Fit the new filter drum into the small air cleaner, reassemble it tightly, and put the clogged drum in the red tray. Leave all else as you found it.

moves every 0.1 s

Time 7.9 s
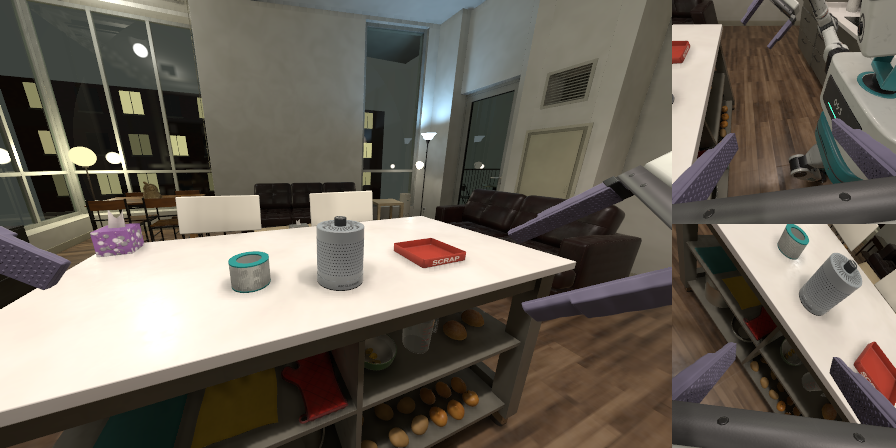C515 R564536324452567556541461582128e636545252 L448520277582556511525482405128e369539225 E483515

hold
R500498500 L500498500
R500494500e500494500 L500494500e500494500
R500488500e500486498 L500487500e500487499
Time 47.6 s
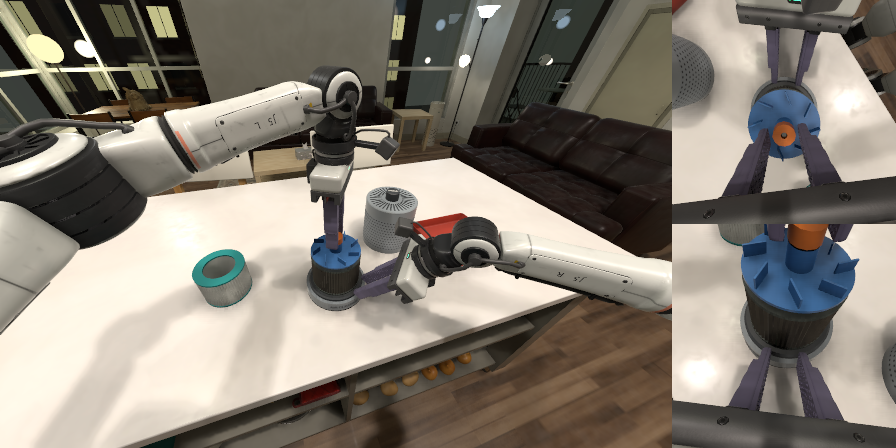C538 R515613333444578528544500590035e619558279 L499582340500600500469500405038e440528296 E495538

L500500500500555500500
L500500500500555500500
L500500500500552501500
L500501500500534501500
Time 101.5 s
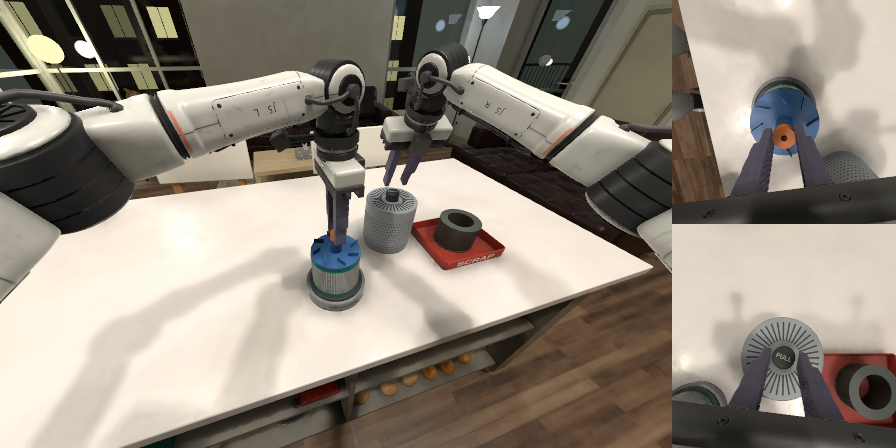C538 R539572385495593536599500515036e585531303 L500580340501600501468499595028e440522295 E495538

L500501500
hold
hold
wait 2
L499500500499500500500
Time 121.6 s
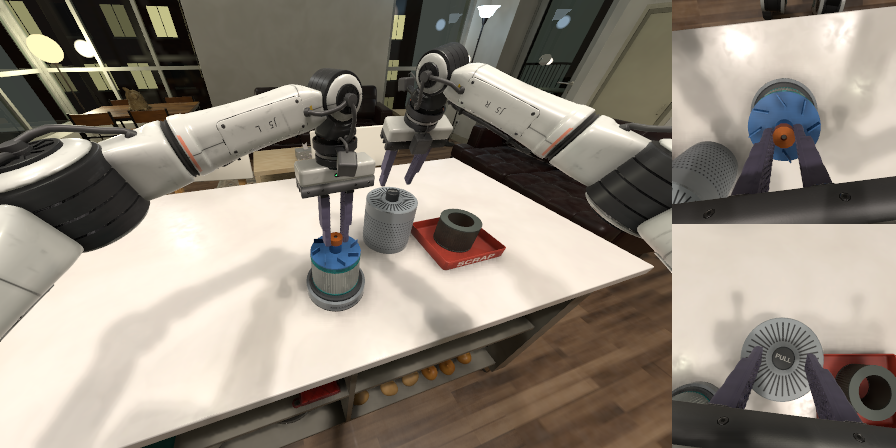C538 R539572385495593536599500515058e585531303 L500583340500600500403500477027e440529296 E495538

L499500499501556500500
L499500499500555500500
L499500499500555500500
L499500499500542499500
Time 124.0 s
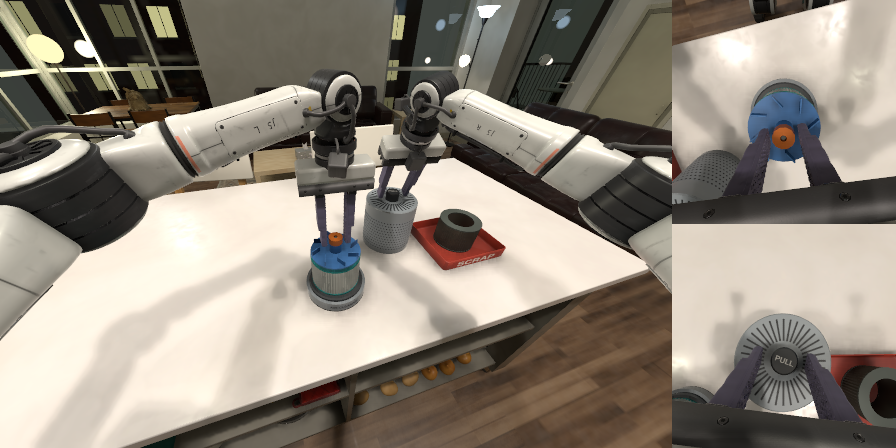C538 R539581386495593536599500514058e586536303 L500583339501600500405501469038e439529296 E495538

R500505500 L500500500500445500500
L500500500500445500500
L500500500500445500500
L500500500499445500500
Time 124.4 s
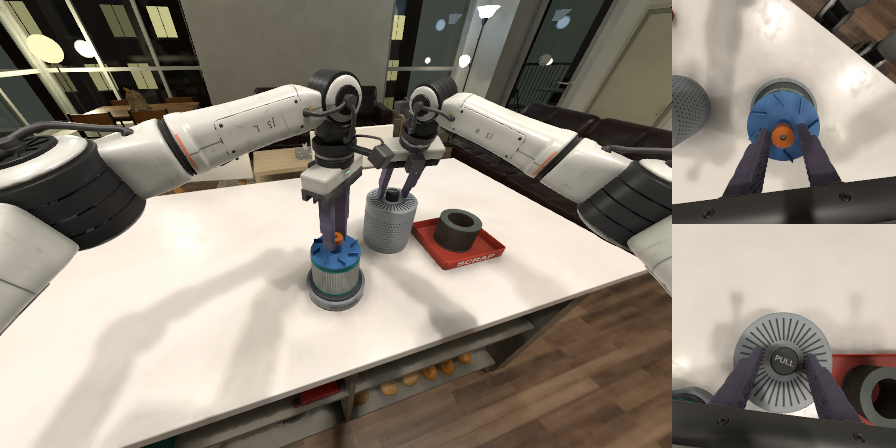C538 R539582386495593536599500514058e586537303 L499583340500600500459500409038e439528296 E495538

L500500500499445500500
L500500500500445500500
L500500500500445500500
L500500500500445500500
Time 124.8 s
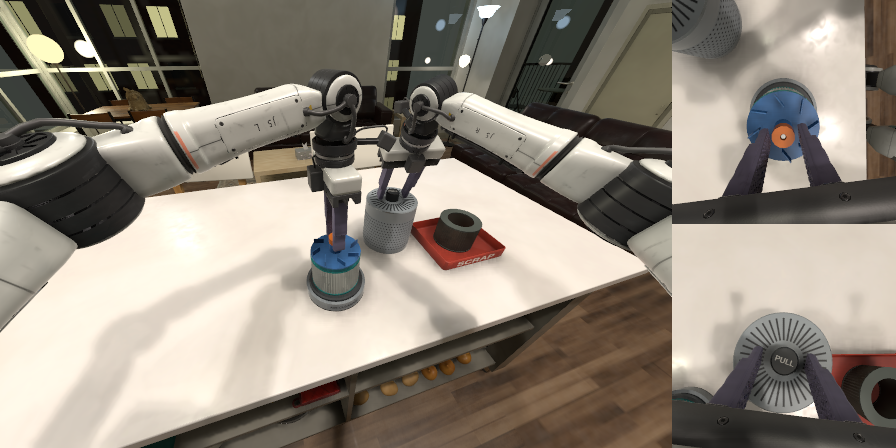C538 R539582386495593536599500514058e586537303 L500583339500600500540500408038e439528296 E495538

L500500500500445500500
L500500500500445500500
L500499500500445500500
L500500500500445500500
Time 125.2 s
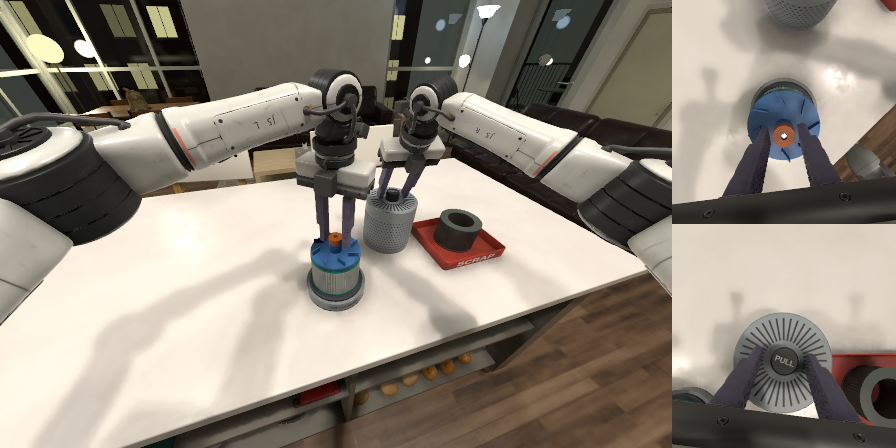C538 R539582386495593536599500514058e586537303 L500582339500600500595500468038e439526296 E495538

L500500500500445500500
L500500500500445499500
L500500500499445499500
L500500500499445500500
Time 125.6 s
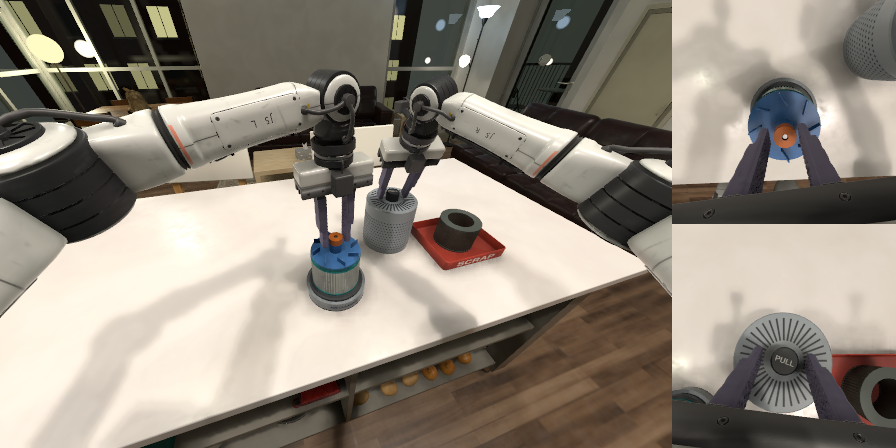C538 R539582386495593536599500514058e586537303 L500583340501600500588499548038e439526295 E495538

L500500500500456501500
L500500500500478500500
L500500500500494500500
hold
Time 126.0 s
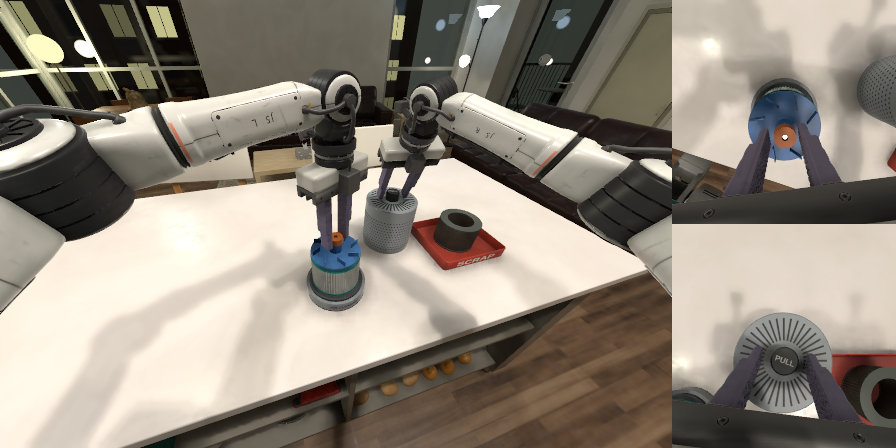C538 R539582386495593536599500514058e586537303 L500583339501600500569499572038e439525295 E495538

hold
L500500500500500500462
hold
hold
hold
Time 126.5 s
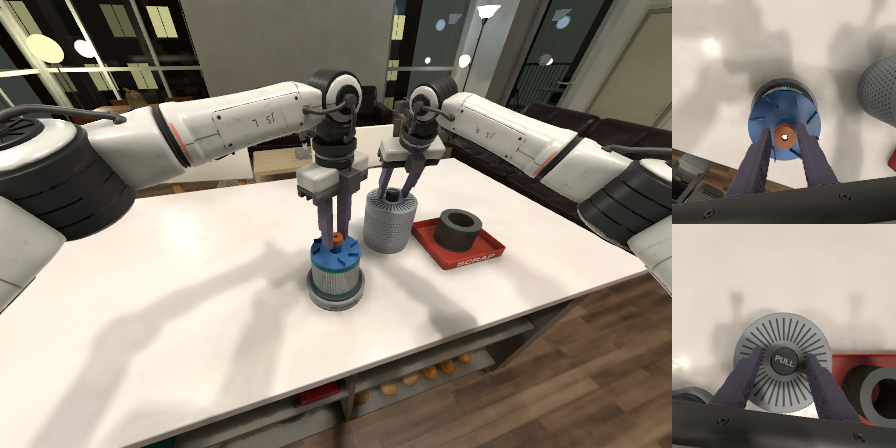C538 R539582386495593536599500514058e586537303 L500583340501600500569499572027e439525295 E495538

hold
hold
L500501499500504500500
L500504499500511500500
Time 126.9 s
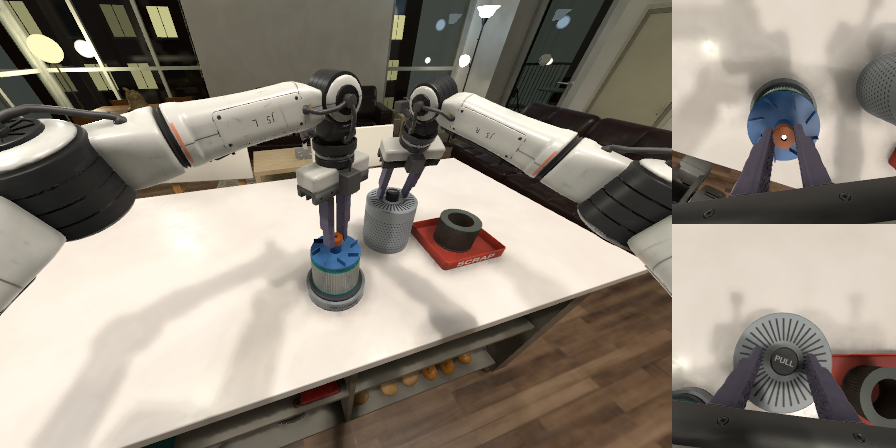C538 R539582386495593536599500514058e586537303 L500583340501600500572499569027e439525295 E495538

L500506499500523500500
L500506499500538500500
L500506499500549500500
L500506499500553500500
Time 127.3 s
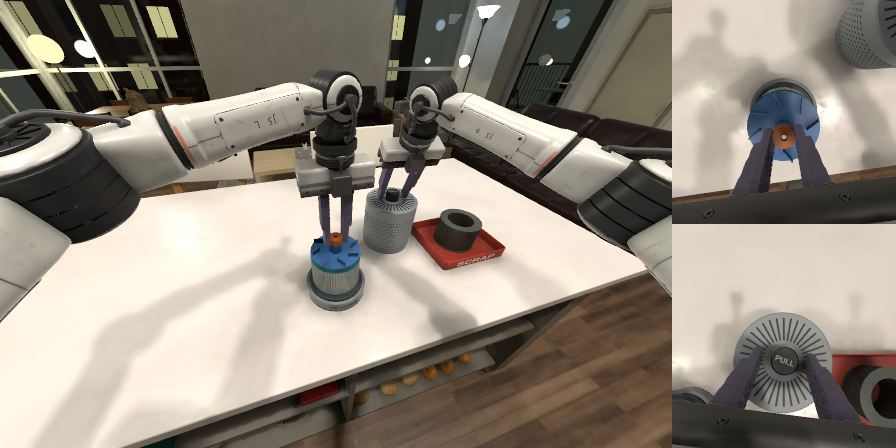C538 R539582386495593536599500514058e586537303 L500583340501600500598500517027e440526296 E495538

L499506499500553500500
L499506499500553500500
L499506499500553500500
L499506499500553500500
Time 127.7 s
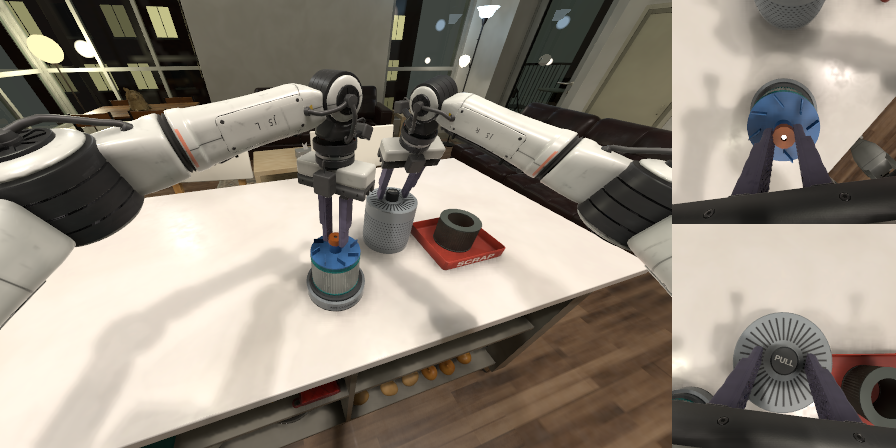C538 R539582386495593536599500514058e586537303 L500583340500600500582500442027e440527296 E495538

L499506499500553500500
L499506499500553500500
L499506499500554500500
L499506499500554500500
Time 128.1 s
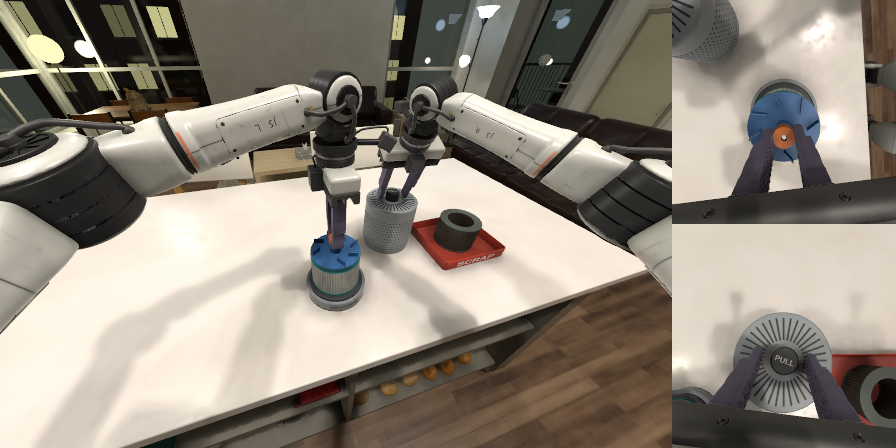C538 R539582386495593536599500514058e586537303 L500583340501600500516500401027e440528296 E495538

L499506499500553500500
L499506499500553500500
L499506499500553500500
L499506499501553500500
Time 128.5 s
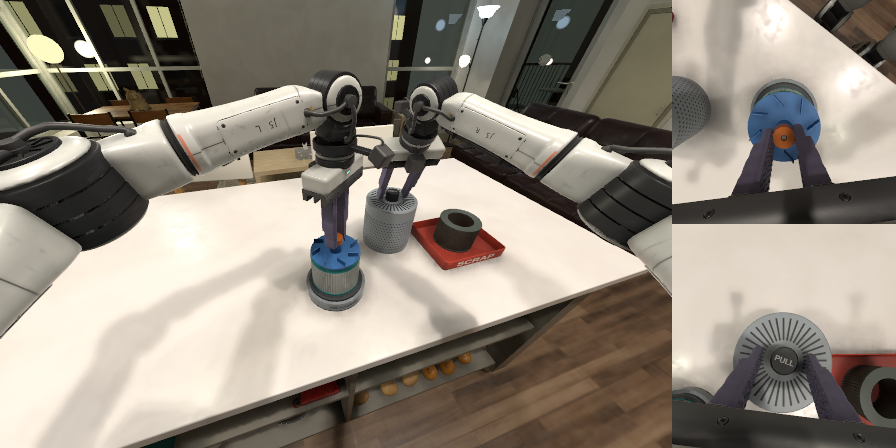C538 R539582386495593536599500514058e586537303 L500583340501600500441500419027e440528296 E495538

L499506500501551500500
L499506500500547500500
L499506500500540500500
L499506500500533500500
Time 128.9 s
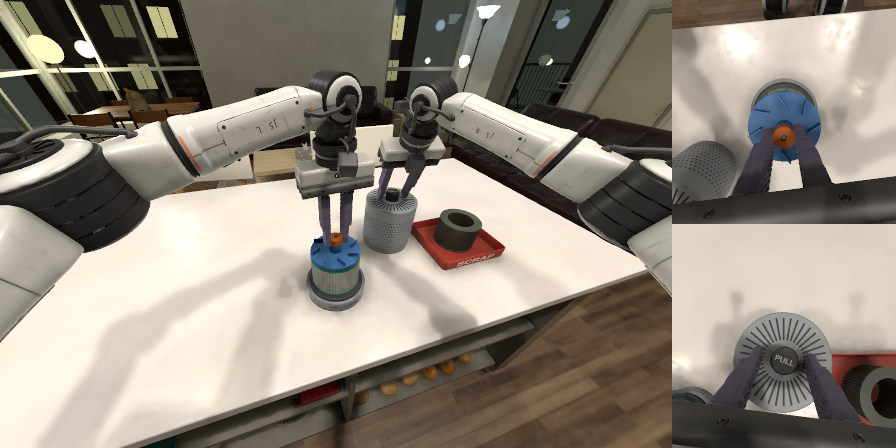C538 R539582386495593536599500514058e586537304 L500583340501600500404500471027e440529296 E495538

L499506500501526500500
L499506500501521500500
L499506500500515500500
L499506500500508500500
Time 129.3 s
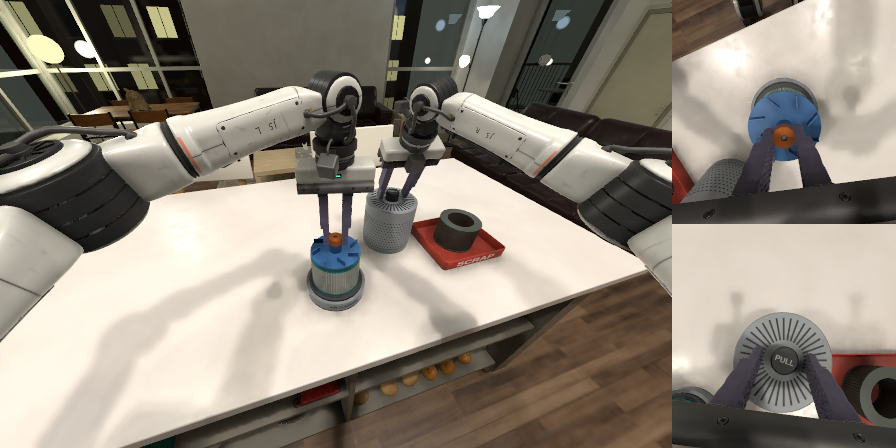C538 R539582386495593536599500514058e586537304 L500583340501600500400501496027e440529296 E495538

hold
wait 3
L500500501500500500500
hold
hold
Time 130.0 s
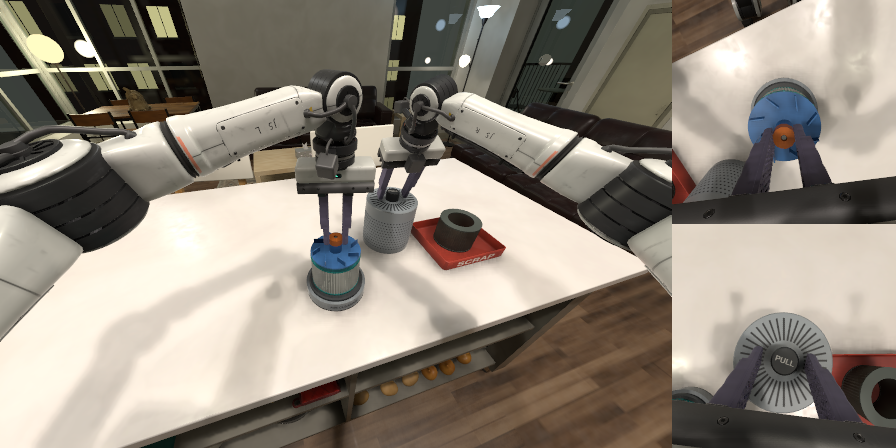C538 R539582386495593536599500514058e586537303 L500583340501600500400501497027e440529296 E495538

hold
L500500500
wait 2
R500500500
R500500500500500500460 L500500500500500500517
R500500500500500500460
R500500500500500500460
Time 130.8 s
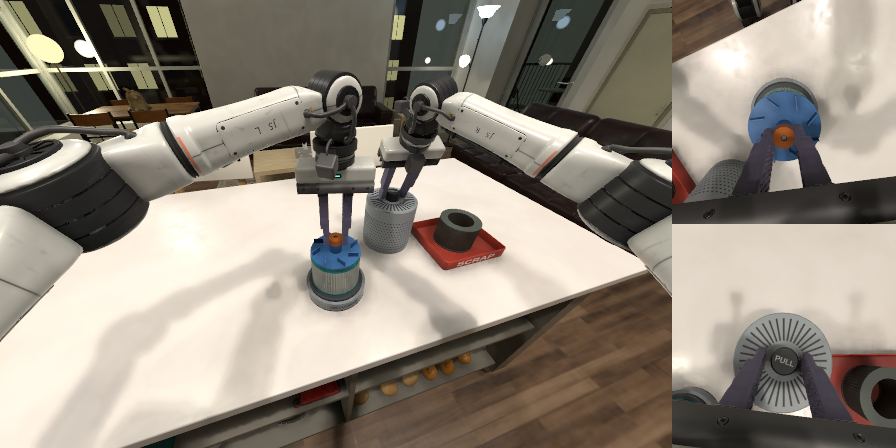C538 R539582386495593536599500514037e586536303 L500583340501600500400501497030e440529296 E495538

R500500500500500500460
R500500500500500500490
R500500500500500500490
R500499500500500500490
R500494500500499500500 L500501500500501500500
R500487500 L500500500500502500500
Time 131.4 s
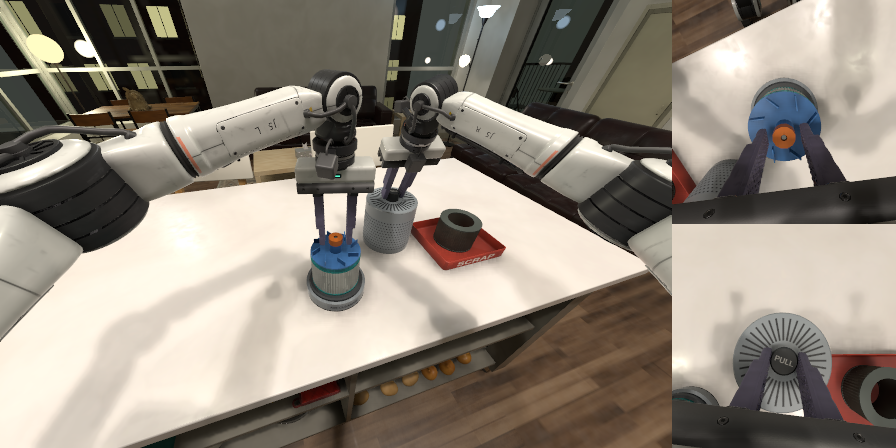C538 R539581386495593536599500514034e586536303 L500583340501600500400501497044e439529296 E495538

R498476498500498500500 L499493499
R496467495500496500500 L499486499
R491459491501495500500 L496482498
R487457486501495500500 L491482495501500500500
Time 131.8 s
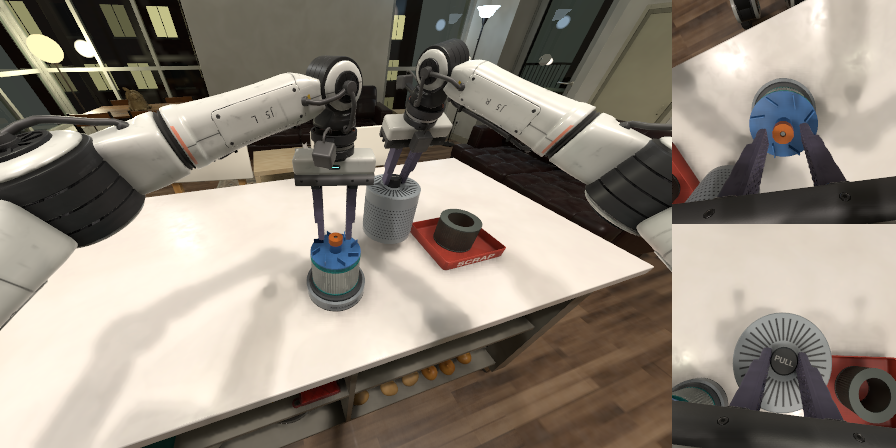C538 R537568384493593536598500519034e584530303 L499578339500600500400500499044e439527296 E495538

R483458480500494500500 L481484492503500499500
R480460477500494500500 L472488487505500499500
R478461476500494500500 L463491483507500499500
R477462475500493500500 L457494481508500499500
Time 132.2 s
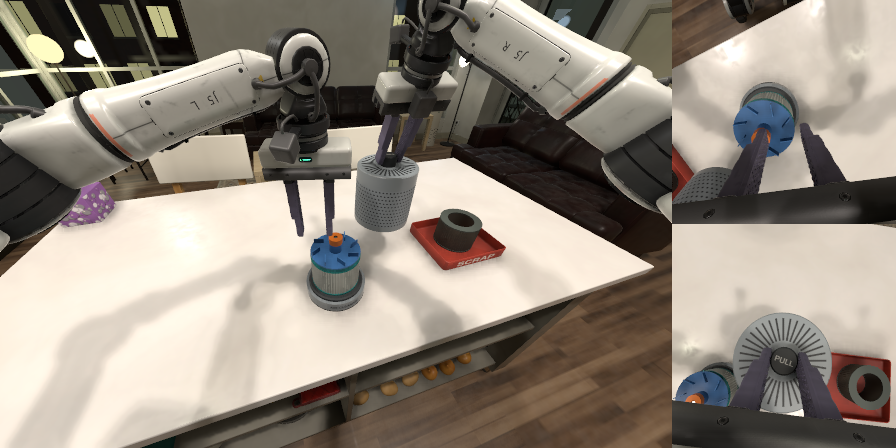C538 R529551374490593535596500528034e582521302 L487572334502600508400502499044e423525293 E495538

R476466473500493500500 L454495480508500499500
R474472470500494500500 L453495479507500500500
R472480467500494500500 L453495479507500500500
R470486465500494500500e496485495 L454496480507500500500
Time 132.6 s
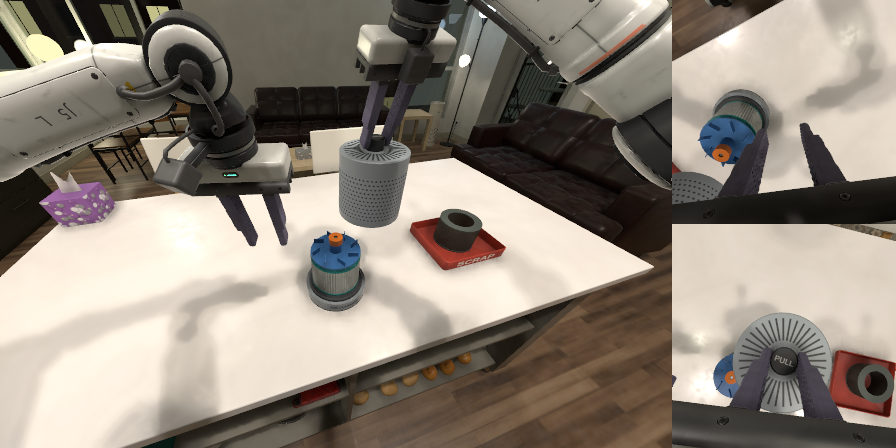C538 R517538361487593534593500537034e578515301 L467570325503598521400503499044e399526283 E495538

R468493463500494500500e496486495 L459496482507500499500
R468497463499494500500 L466497484505500499500
R472501468499494500500 L475498489503500500500
R478502474500495500500e496495499 L485499494502500501500
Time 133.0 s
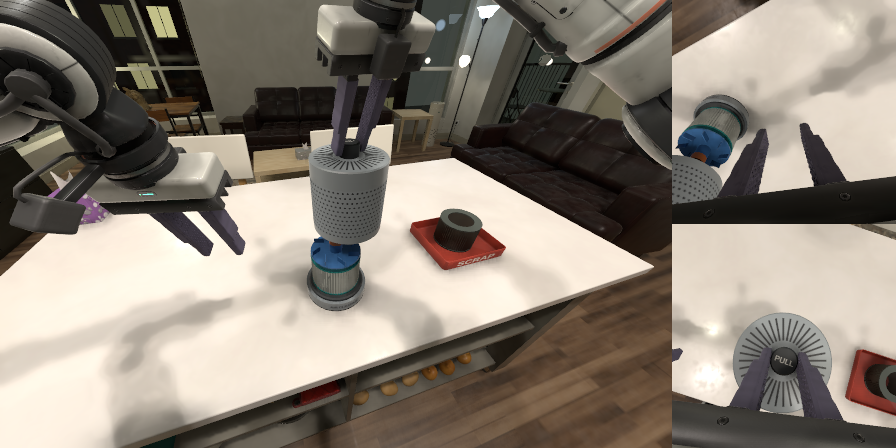C538 R504536346484593532589499546034e576511300 L452568319505595530400505500044e384528271 E495538

R485503482500496501500e500493497 L493500497
R492503489e501494497
Re501496498
R499500500
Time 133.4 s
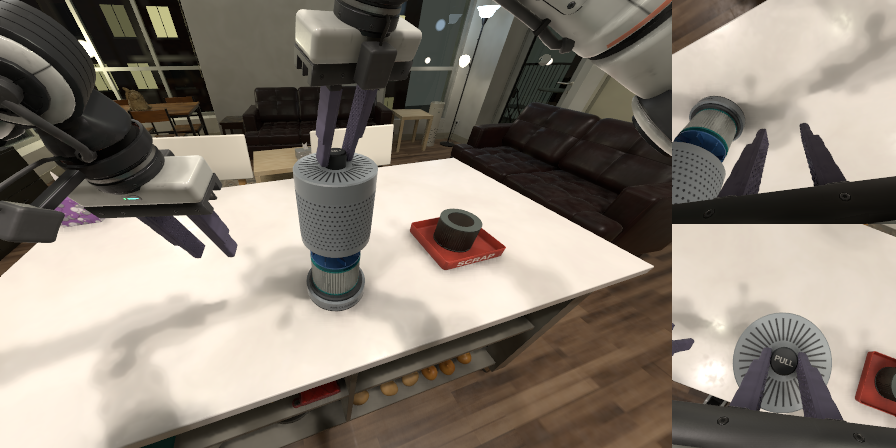C538 R499538341482593532587500549034e576508299 L450568318504595531400504500044e382529269 E495538

hold
hold
R500500500
R500502499
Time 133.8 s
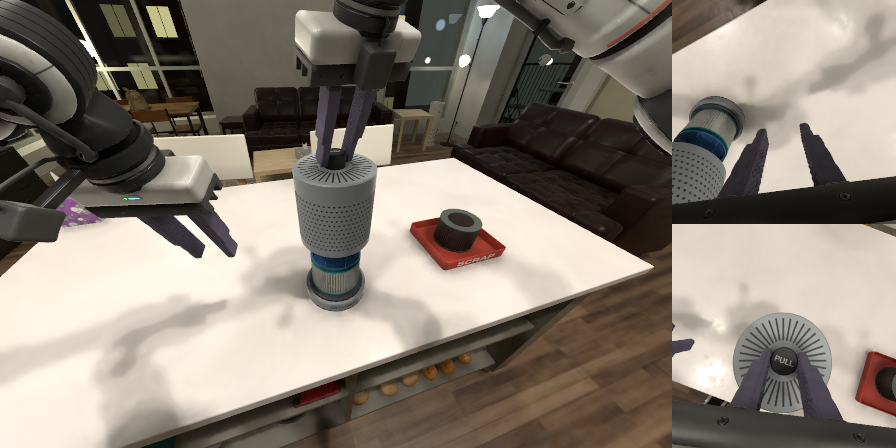C538 R499538341482593532587500549034e575508299 L450569318504595531400504500044e382529269 E495538

R500507499
R501513500
R501522500
R500530500
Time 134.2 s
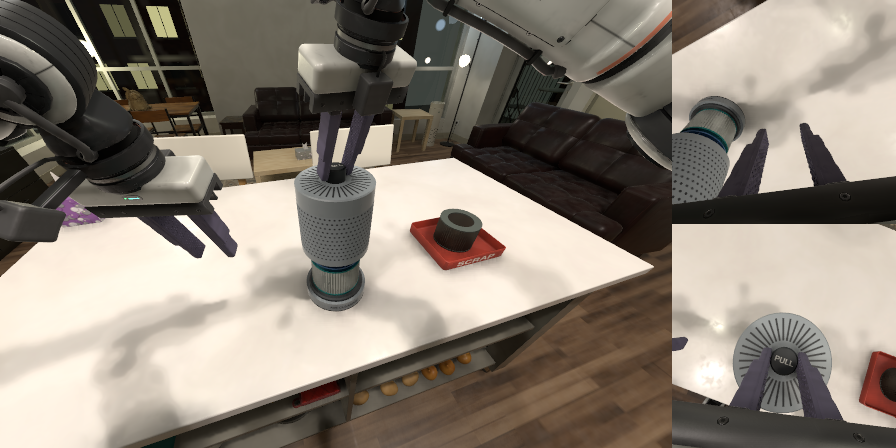C538 R499546341482593532587500549034e577511300 L450569318504595531400504500044e382529269 E495538

R500539500
R500545499
R501543499
R501537499
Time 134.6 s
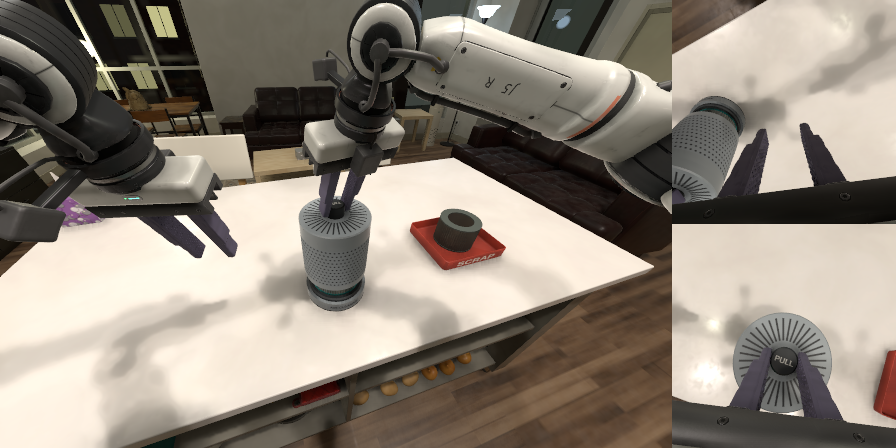C538 R499565340482593532587500549034e582521302 L450569318504595531400504500044e382529269 E495538

R500529499
R500521500
R500514500
R500510499
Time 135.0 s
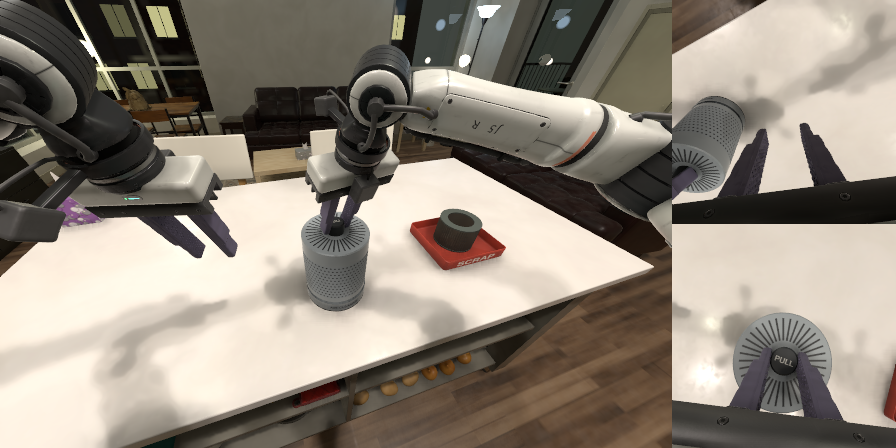C538 R499574340482593532587500549034e583526303 L450569318504595531400504500044e382529269 E495538

R500505499
R500503500
hold
hold
R500506500
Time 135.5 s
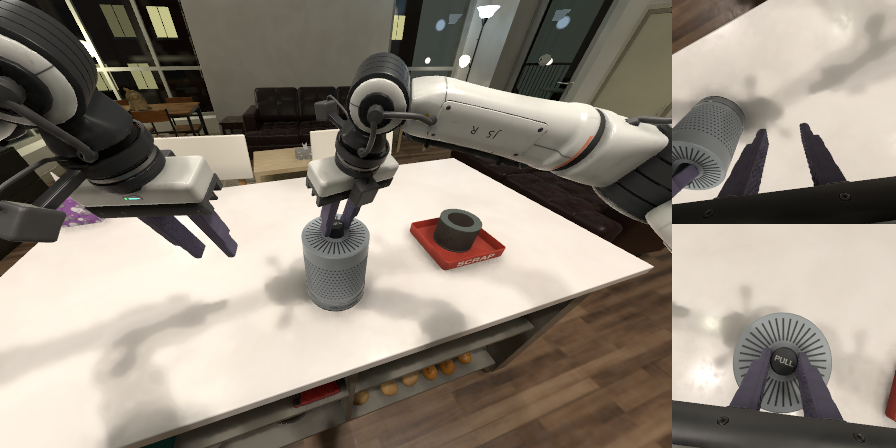C538 R499575341482593532587500549034e583527303 L450569318504595531400504500044e382529270 E495538

R500511500
R500516500
R500520500
R500523500
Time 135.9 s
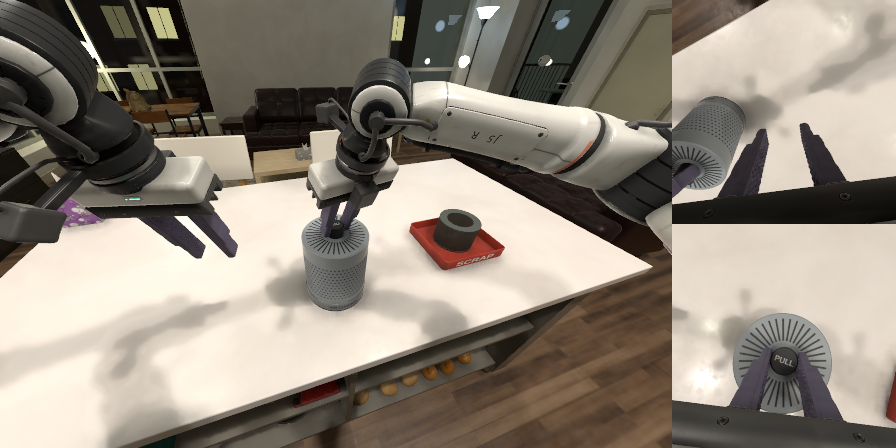C538 R499575341481592534587500548035e584527304 L450569318504595531400504500044e382529270 E495538

R500525499
R500526499
R500525499496499498500
R500520499
R500514499
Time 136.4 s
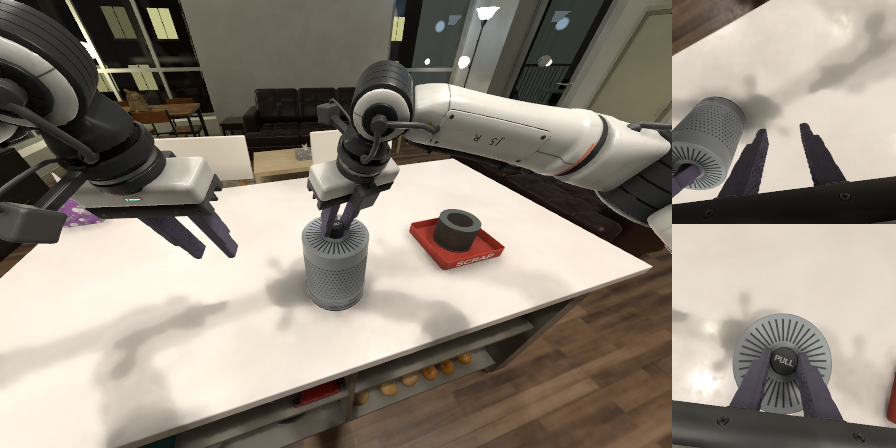C538 R499575341481592535588500548034e584528304 L450569318504595531400504500044e382529270 E495538

R500508499
R500503499
R499499499
R499496499
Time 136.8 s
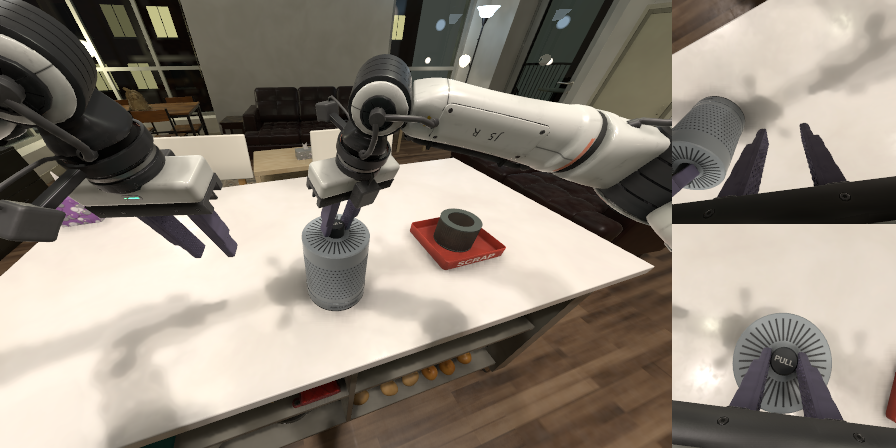C538 R499575341482593533587500549035e584527303 L450568318504595531400504500044e382529269 E495538

hold
hold
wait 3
R500499499500500500500
hold
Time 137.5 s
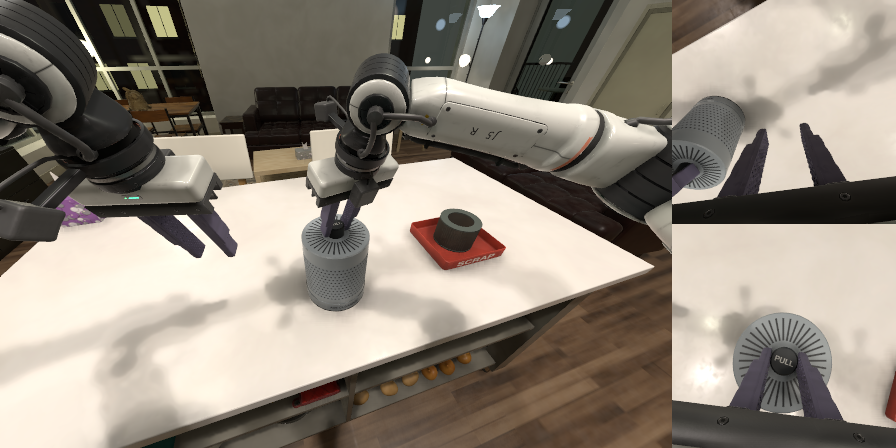C538 R499575340482593532587500549034e583527303 L450568318504595531400504500044e382529269 E495538

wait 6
R500500500500500500523
hold
hold
hold
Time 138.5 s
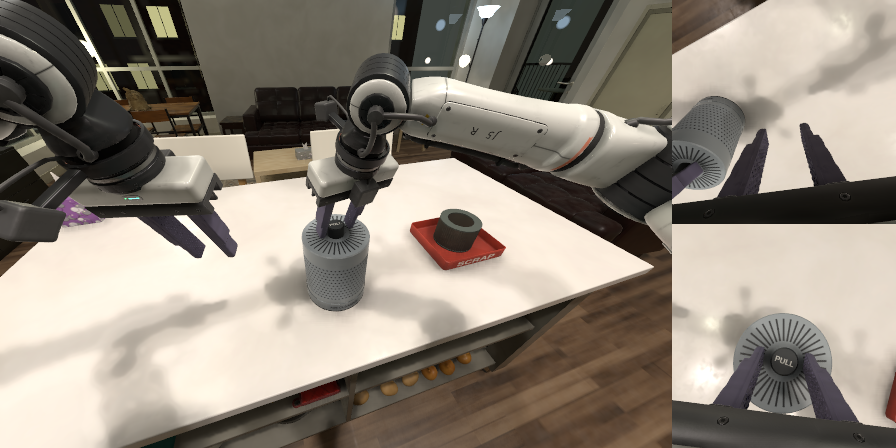C538 R499575341482593532587500549057e583527303 L450569318504595531400504500044e382529269 E495538

hold
hold
R500499500
R500495499
R500490499
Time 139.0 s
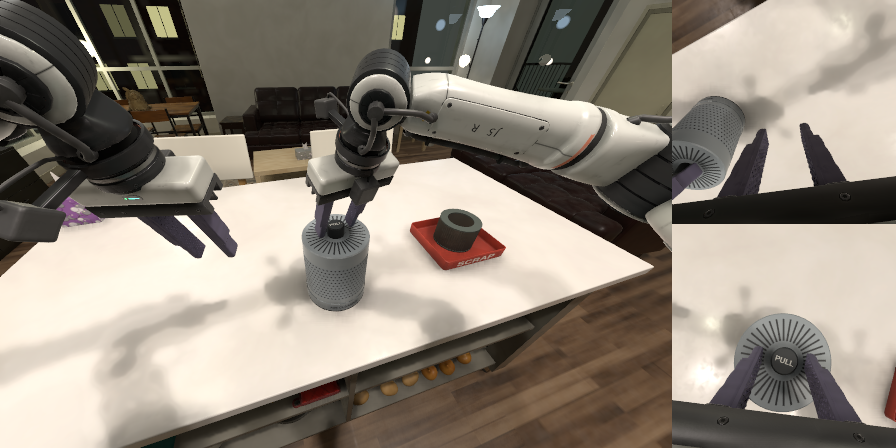C538 R499573340482593532587500549057e583526303 L450569318504595531400504500044e382529269 E495538

R502485499
R505482499
R513481496
R522483493
